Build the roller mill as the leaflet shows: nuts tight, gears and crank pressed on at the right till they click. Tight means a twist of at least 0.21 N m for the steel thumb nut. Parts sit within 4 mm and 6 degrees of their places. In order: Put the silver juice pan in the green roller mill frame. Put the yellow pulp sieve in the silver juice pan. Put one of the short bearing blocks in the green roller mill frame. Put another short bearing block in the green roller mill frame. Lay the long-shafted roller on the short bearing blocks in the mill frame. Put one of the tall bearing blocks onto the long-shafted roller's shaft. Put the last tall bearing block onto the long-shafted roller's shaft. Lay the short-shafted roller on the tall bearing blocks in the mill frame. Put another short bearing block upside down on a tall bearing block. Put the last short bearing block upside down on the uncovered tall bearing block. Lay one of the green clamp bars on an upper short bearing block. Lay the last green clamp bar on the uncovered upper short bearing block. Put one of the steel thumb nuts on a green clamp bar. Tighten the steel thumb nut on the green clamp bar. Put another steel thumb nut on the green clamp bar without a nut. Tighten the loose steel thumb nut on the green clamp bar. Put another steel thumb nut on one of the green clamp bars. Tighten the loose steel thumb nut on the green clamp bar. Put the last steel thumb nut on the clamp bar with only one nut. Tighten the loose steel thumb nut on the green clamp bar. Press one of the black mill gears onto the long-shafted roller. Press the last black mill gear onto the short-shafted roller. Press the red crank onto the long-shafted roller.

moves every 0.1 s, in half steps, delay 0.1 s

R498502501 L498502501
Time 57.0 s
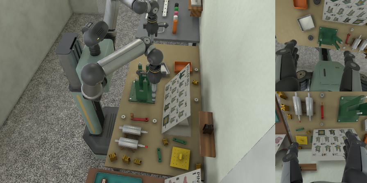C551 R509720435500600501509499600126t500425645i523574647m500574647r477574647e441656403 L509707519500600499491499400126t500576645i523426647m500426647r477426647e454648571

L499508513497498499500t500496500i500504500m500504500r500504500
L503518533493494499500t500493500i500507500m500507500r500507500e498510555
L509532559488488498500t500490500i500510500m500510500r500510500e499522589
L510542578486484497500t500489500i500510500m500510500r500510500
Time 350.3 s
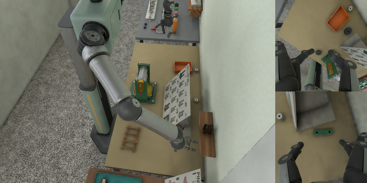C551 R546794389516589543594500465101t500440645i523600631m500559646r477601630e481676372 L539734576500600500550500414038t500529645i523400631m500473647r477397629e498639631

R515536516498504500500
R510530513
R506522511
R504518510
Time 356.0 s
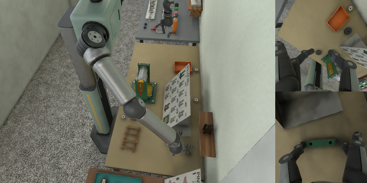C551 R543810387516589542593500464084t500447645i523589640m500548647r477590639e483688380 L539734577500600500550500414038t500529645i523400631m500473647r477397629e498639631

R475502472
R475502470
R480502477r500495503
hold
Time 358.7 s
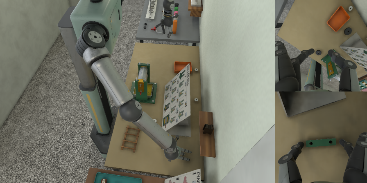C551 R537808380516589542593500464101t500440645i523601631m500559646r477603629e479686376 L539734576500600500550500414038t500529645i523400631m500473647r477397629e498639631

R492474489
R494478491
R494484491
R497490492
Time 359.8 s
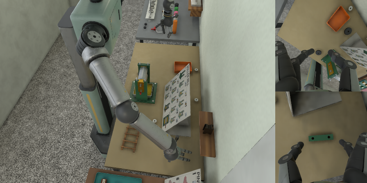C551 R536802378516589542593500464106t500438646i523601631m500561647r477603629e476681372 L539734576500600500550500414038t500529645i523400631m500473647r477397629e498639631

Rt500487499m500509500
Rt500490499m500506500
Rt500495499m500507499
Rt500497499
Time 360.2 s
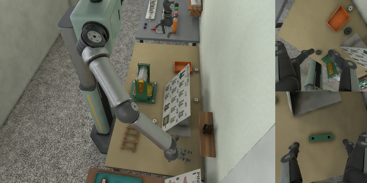C551 R536803378516589542593500464126t500425645i523601631m500571647r477603629e476681372 L539734576500600500550500414038t500529645i523400631m500473647r477397629e498639631

Rt500499500
R498500500500504502500t500502500i500502498m500498500
R498494502498522512500t500506500m500494500
R501490506494546523500t500509500m500491500e498482488
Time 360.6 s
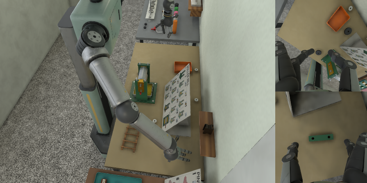C551 R536802378515590541590504458126t500427645i523601631m500571647r477603629e476681371 L539734576500600500550500414038t500529645i523400631m500473647r477397629e498639631

R501486508489562530500t500510500i500502498m500490500e496480488
R502484510487572532500t500510500m500489500e497486492
R502484510487578530500t500509500m500489500e497490494
R502486510486574527500t500507500m500489500
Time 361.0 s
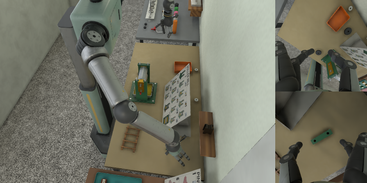C551 R537799379511596526555516418101t500439646i523600631m500557647r477603629e475678369 L539734576500600500550500414038t500529645i523400631m500473647r477397629e498639631

R502488510489558520500t500506499m500489500
R501494508492538511500t500506499m500489498e501510504
R501496506493530509500t500507500m500488494e493516505
R499496506493530507500t500508500m500488490e485532506
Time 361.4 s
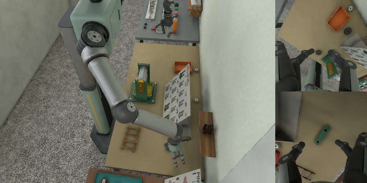C551 R537797381507599516521514403080t500445645i523600631m500543644r477603629e475679370 L539734576500600500550500414038t500529645i523400631m500473647r477397629e498639631

R501496506493530507500t500509500m500489487e478548514
R501498506495528507500t500509497m500490490e475562522
R501502506495528505500t500509493m500491494e474568530
R501502506493530505500t500509490m500491497e476572538
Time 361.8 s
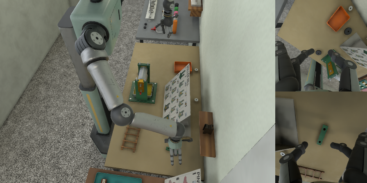C551 R538796381505599510499510400056t500456643i523600631m500529632r477603629e469692374 L539734576500600500550500414038t500529645i523400631m500473647r477397629e498639631

R501502504493530505500t500509488m500494499e481570546
R503502504493530505500t500510489e486566553
R501506504491530506500t500510493e491560556
R501514504490530504500t500508497e494552554
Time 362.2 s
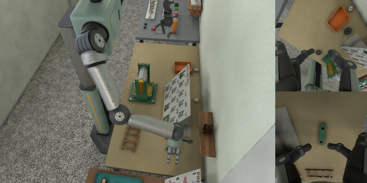C551 R538797382502600503476504403038t500468629i523600631m500523631r477603629e466706385 L539734576500600500550500414038t500529645i523400631m500473647r477397629e498639631

R500520502492526503500t500507499e497540545
R500522500t500496503i500502498m500497499r500499501e498524529
R500522500t500503501i500503497m500499500r500500501e499512516
R500520500e498508511
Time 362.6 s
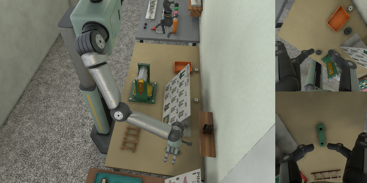C551 R538801382500600500465500406033t500471630i523600632m500522630r477603629e465712392 L539734576500600500550500414038t500529645i523400631m500473647r477397629e498639631

R498514500t500504499i500504496e499506508
Rm500501500
R500502500r500501499
hold
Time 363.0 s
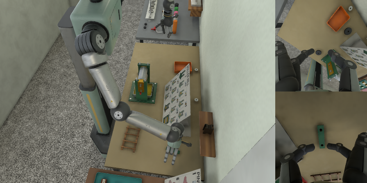C551 R538803382500600500465500406030t500475629i523600632m500523630r477601630e465713393 L539734576500600500550500414038t500529645i523400631m500473647r477397629e498639631

hold
hold
Rr500502498
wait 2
R498514498e499506508
R497528496e501510516
R497534496e501512518
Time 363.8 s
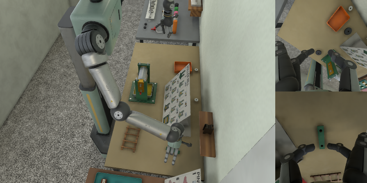C551 R538805382501600500465500406030t500475629i523600632m500523630r477601631e465714394 L539734576500600500550500414038t500529645i523400631m500473647r477397629e498639631

R498534498e501512518
R498534500
R498530500
R498518500
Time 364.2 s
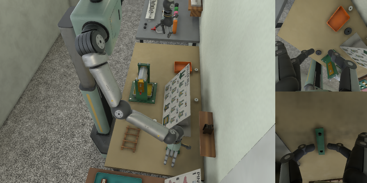C551 R538812381500600500465500406030t500475629i523600632m500523630r477601631e466715397 L539734576500600500550500414038t500529645i523400631m500473647r477397629e498639631

R498506500
hold
hold
hold
R498504500
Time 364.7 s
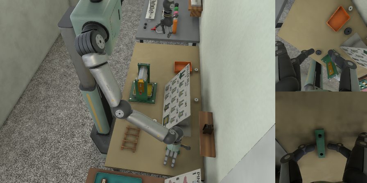C551 R538814381501600500465500406030t500475629i523600632m500523630r477601631e466715397 L539734576500600500550500414038t500529645i523400631m500473647r477397629e498639631

hold
R500504500
R500504500
R498506500
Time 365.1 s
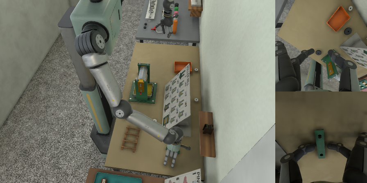C551 R538814381501600500465500406030t500475629i523600632m500523630r477601631e466715397 L539734576500600500550500414038t500529645i523400631m500473647r477397629e498639631

R498506500
R498502500i500502498
hold
Ri500503497
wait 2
Ri500504496
Ri500504495r500502498
Rt500504500i500503497m500497500
Rt500507500m500493500
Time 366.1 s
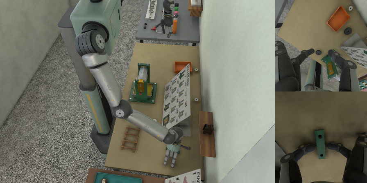C551 R538814382501600500465500406029t500476629i523600631m500523630r477601631e466715398 L539734576500600500550500414038t500529645i523400631m500473647r477397629e498639631

Rt500510500m500490500r500502498
Rt500500499i500502498m500498499
Rt500502498i500500499m500496497r500499500
Rt500504497i500497502m500492495r500497503
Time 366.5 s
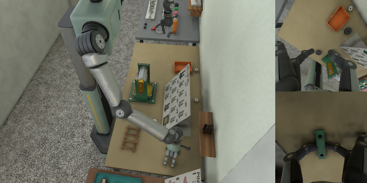C551 R538815381501600500465500406019t500480628i523600632m500517630r477600632e466715398 L539734576500600500550500414038t500529645i523400631m500473647r477397629e498639631

Rt500506497i500494505m500490495r500494505
Rt500507497i500493505m500490496r500493506
Rt500507497i500493505r500492506
Ri500492506r500492506
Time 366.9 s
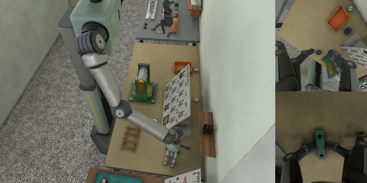C551 R538814381500600499465499406015t500482628i523597634m500515629r477597634e466715397 L539734576500600500550500414038t500529645i523400631m500473647r477397629e498639631

Rt500508497i500493505m500490496
Rm500489495
hold
hold
R499478504
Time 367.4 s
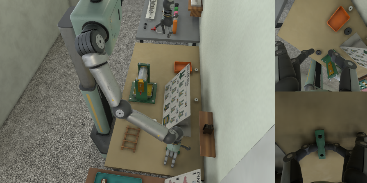C551 R538814381500600498465499406015t500483628i523596635m500515630r477596635e466715397 L539734576500600500550500414038t500529645i523400631m500473647r477397629e498639631

R497448507504496499500
R489422506504480499500i500493504r500496503
R481410507502464500500i500493504
R481430505500462500500
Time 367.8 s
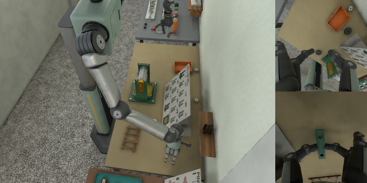C551 R536801383501600500475500403015t500483628i523588640m500515630r477590640e461716395 L539734576500600500550500414038t500529645i523400631m500473647r477397629e498639631

R484462502500468502500i500494503
R494474503500470500500e503484477
R494474503502470500500i500496502e501460445
R488476502502472502500i500496502e500450437
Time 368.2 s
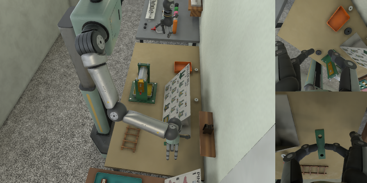C551 R534792384502600499499499400015t500483628i523581644m500515630r477589640e461712389 L539734577500600500550500414038t500529645i523400631m500473647r477397629e498639631

R480464503500464502500e499438429
R477446510502454500500e496422422
R471436511502450502500e494416426
R464420516502448502500e495404428
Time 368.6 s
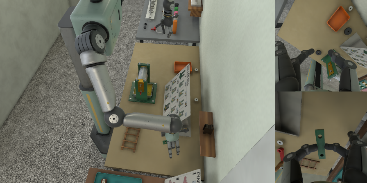C551 R530782385501600500529499404015t500483628i523578645m500515630r477589640e459697373 L539734576500600500550500414038t500529645i523400631m500473647r477397629e498639631

R458402519502444502500e491390429
R452390520502448502500e490382437
R451390520502454502500e488384449
R456400519502462502500e488398463
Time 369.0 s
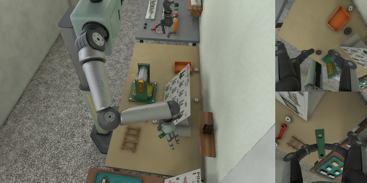C551 R521761389501600500564499423015t500483628i523578645m500515630r477589640e457672360 L539734576500600500550500414038t500529645i523400631m500473647r477397629e498639631

R464414516502470502500e490414475
R472430513502478502500e491430483
R475444510500484502500e492446489
R481456509500488500500e493458493
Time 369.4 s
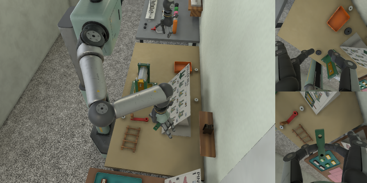C551 R514744393500600500578500438015t500483628i523578645m500515630r477589640e454657356 L539734576500600500550500414038t500529645i523400631m500473647r477397629e498639631

R485464506500490500500e495462495
R487472506500492502500e497470496
R491480506500494502500e500478498
R492484503500496500500e496486499
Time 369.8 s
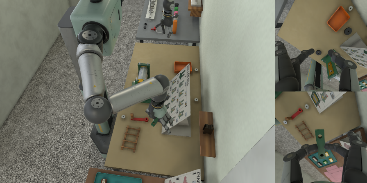C551 R510736394500600500582501443015t500483628i523578645m500515630r477589640e453650355 L539734576500600500550500414038t500529645i523400631m500473647r477397629e498639631

R492486503500496500500e496490499
R494490501e496488499
R496496501
hold
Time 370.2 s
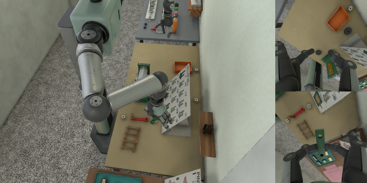C551 R510734395500600501584501445015t500483628i523578645m500515630r477589640e453648355 L539734576500600500550500414038t500529645i523400631m500473647r477397629e498639631

R498502500
hold
hold
B498501500
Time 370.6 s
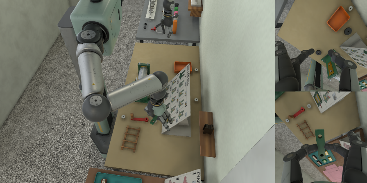C551 R510734395499600501584501445015t500483628i523578645m500515630r477589640e453648355 L539734576500600500550500414038t500529645i523400631m500473647r477397629e498639631

B489503500
B475506500
B462510500
B452513501
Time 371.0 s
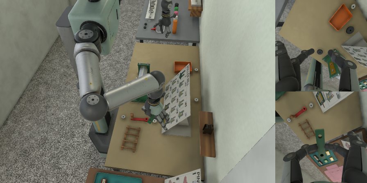C551 R501734398499600501584501445015t500483628i523578645m500515630r477589640e443648358 L530734580500600500550500413038t500529645i523400631m500473647r477397629e489639635

B445515501
B444515501
B448514500
B454512500
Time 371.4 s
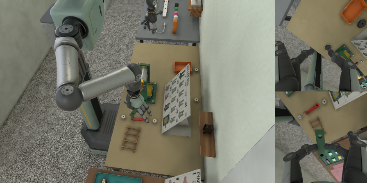C551 R478734409500600500584501445015t500483628i523578645m500515630r477589640e422648369 L506734591500600500550500414038t500529645i523400631m500473647r477397629e466639645

B464510500
B477506501
hold
hold
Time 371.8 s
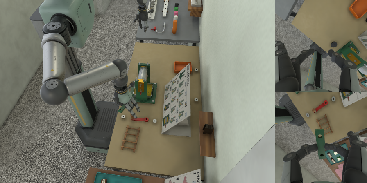C551 R467733414500600500584500445015t500483628i523578645m500515630r477589640e412648373 L495734596501600500551499414038t500529645i523400631m500473647r477397629e456639650

hold
hold
hold
hold
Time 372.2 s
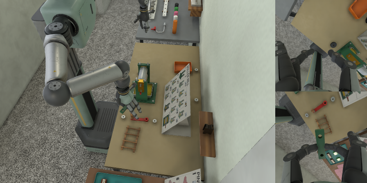C551 R469734413499600501584501445015t500483628i523578645m500515630r477589640e412648373 L497734595500600500551500414038t500529645i523400631m500473647r477397629e456639650

hold
hold
hold
hold
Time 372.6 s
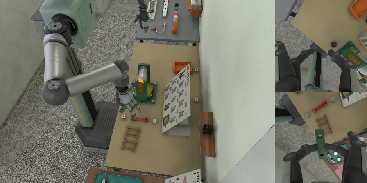C551 R469734413499600501584501445015t500483628i523578645m500515630r477589640e412648373 L497734595500600500551500414038t500529645i523400631m500473647r477397629e456639650

R500500516500470500500e510492502
R505502530500440500500e527482506
R508502539500420498500e538470510 Le500498500
R509502543500412500500e542462510
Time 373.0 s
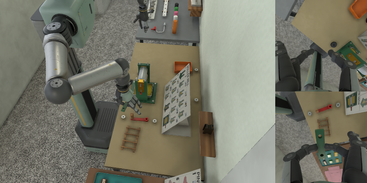C551 R470734419500600500598500481015t500483628i523578645m500515630r477589640e417645374 L497734595500600500551500414038t500529645i523400631m500473647r477397629e456639650

R509502543502410500500e545472517
R507504543502410500500e543484518
R507504545502408500500
R507504543502408500500
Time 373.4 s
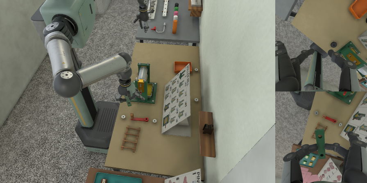C551 R472735428499600501588500548015t500483628i523578645m500515630r477589640e427640378 L497734595500600500551500414038t500529645i523400631m500473647r477397629e456639650

R509506545502410500500t500506497m500488493
R509506545502410500500e546490523
R509504545502408498500
R509504543500410498500
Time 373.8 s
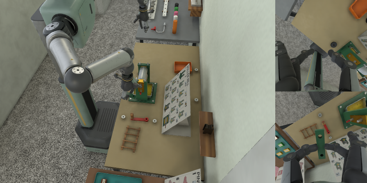C551 R474736438499600501537499593015t500483628i523578645m500515630r477589640e436639382 L497734595500600500551500414038t500529645i523400631m500473647r477397629e456639650

R509504543500410500500
R509504543502410500500
R509506543502408500500e541490530
R507506543502408498500e539488530
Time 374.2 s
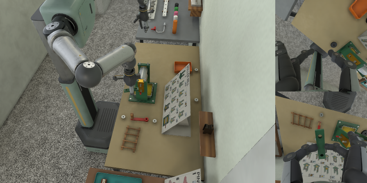C551 R477737448499600501470499595015t500483628i523578645m500515630r477589640e446638388 L497734595500600500551500414038t500529645i523400631m500473647r477397629e456639650

R507504543502408498500e540490536
R507504543500410500500
R509504543500410500500
R509504545502408500500
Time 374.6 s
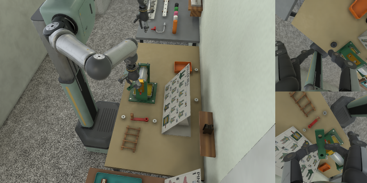C551 R479738457499600501416499554015t500483628i523578645m500515630r477589640e454637396 L497734595500600500551500414038t500529645i523400631m500473647r477397629e456639650

R509506543502408500500
R509506543502410498500e535490543
R509506543502408498500
R509506543500408498500
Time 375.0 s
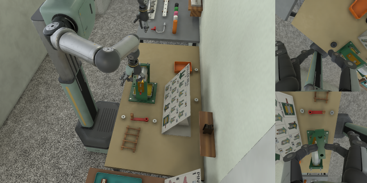C551 R481739467499600501401499487015t500483628i523578645m500515630r477589640e462635404 L497734595500600500551500414038t500529645i523400631m500473647r477397629e456639650

R507508543500408500500
R507510543500408500500
R508510541502410498500
R508512541502410498500
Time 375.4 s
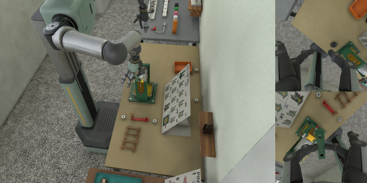C551 R483741477499600500432500427015t500483628i523578645m500515630r477589640e469635414 L497734595500600500551500414038t500529645i523400631m500473647r477397629e456639650

R508516537502414500500
R505518532500424500500
R503522522500448498500
R500524510500474498500
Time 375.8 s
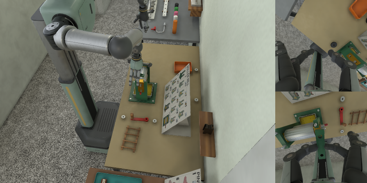C551 R485745484500600500480500402015t500483628i523578645m500515630r477589640e473636422 L497734595500600500551500414038t500529645i523400631m500473647r477397629e456639650

R498522502502490500500
R496518499
R498518498
R498516500
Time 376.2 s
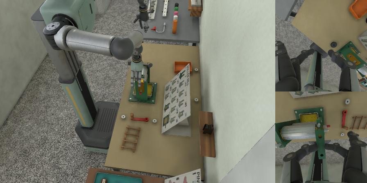C551 R485749484500600501484501401015t500483628i523578645m500515630r477589640e473639423 L497734595500600500551500414038t500529645i523400631m500473647r477397629e456639650

R498510500
hold
hold
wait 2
R498500498
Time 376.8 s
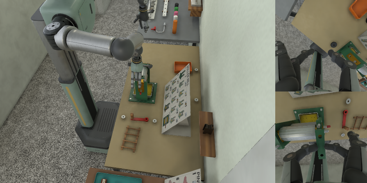C551 R485750484500600501484501401015t500483628i523578645m500515630r477589640e474640423 L497734595500600500551500414038t500529645i523400631m500473647r477397629e456639650

hold
hold
R498500498
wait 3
R502502500498500500500
R506504499
R508504499498498498500
R508504499498498498500
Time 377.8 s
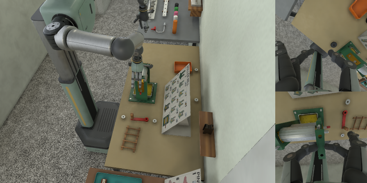C551 R486751484499600500484500401015t500483628i523578645m500515630r477589640e474640424 L497734595500600500551500414038t500529645i523400631m500473647r477397629e456639650

R510504498
R510506498498500500500
R508504499
R506504499498500498500
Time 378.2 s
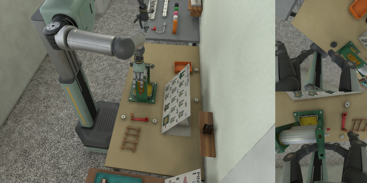C551 R489751484500600498485498401015t500483628i523578645m500515630r477589640e475640426 L497734595500600500551500414038t500529645i523400631m500473647r477397629e456639650

R504504499
R500506498
R498508498
R498512498
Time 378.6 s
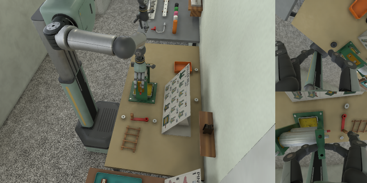C551 R490752484500600498485498401015t500483628i523578645m500515630r477589640e475641426 L497734595500600500551500414038t500529645i523400631m500473647r477397629e456639650

R498512498
R498512498
R498512500
R498512500
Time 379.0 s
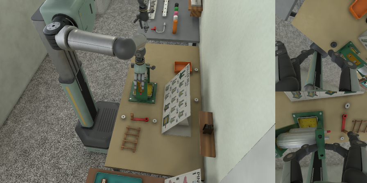C551 R490755484500600498485498401015t500483628i523578645m500515630r477589640e475643427 L497734595500600500551500414038t500529645i523400631m500473647r477397629e456639650

R498512498
R498512498
R498512500
R498510500
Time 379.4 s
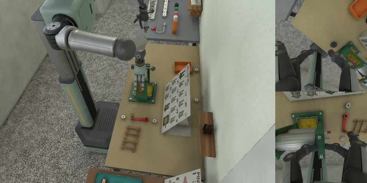C551 R490757484500600498485498401015t500483628i523578645m500515630r477589640e476644427 L497734595500600500551500414038t500529645i523400631m500473647r477397629e456639650

R498506498
hold
hold
hold
